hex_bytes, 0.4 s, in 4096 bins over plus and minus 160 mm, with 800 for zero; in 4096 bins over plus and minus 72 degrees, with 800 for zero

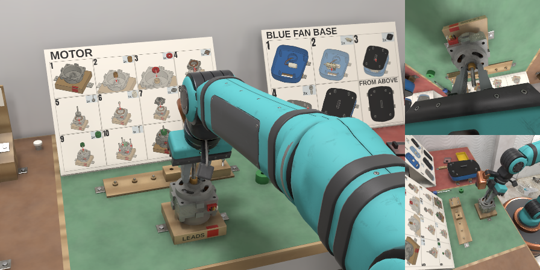R -7 534 796, -12 92 37, -95 0 -30, 23. Camera 655, 1 49 87, 100 -2 0

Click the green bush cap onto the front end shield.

7567FD66F800800800CA7
